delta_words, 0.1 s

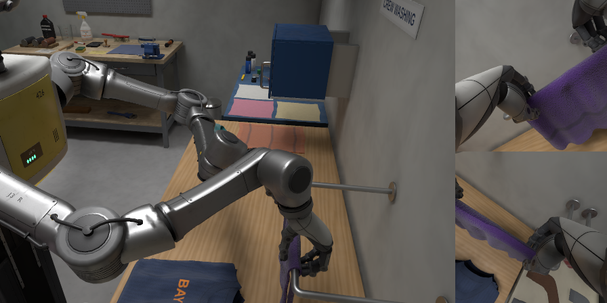R 151 584 537, -30 95 4, 94 31 -14, 27, tips 15 27 134, 25 71 136, 7 71 136, -11 72 131. L 176 585 736, 43 90 -6, -89 44 13, 29, tips 14 -26 135, 25 -71 136, 7 -71 135, -11 -70 132. Base. Camera 1749, 0 51 86, 100 -1 0

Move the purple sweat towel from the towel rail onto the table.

R close 8t501504500i500494500m500495500r500495500 L right 0 close 10t501494500i500505500m500505500r500506500
